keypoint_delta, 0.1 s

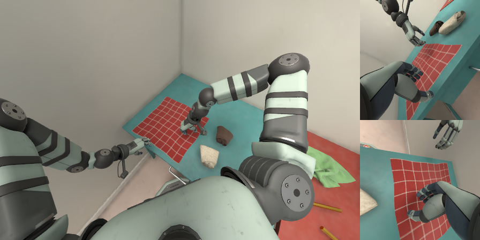R 58 595 291, 37 93 2, -93 37 4, 38, tips 12 14 104, 18 64 106, 3 65 105, -10 65 102. L -179 602 199, 15 97 16, -69 22 -69, 44, tips 13 -12 104, 18 -69 105, 3 -68 105, -10 -68 102. Base. Head -20 58. Camera 1490, 0 85 53, 100 0 0

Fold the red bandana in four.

R531499536488509482477503496t500500500i500500500m500500500r500500500 L523502501497498497491504491t500497500i500502500m500501500r500503500 B500500500 E500500
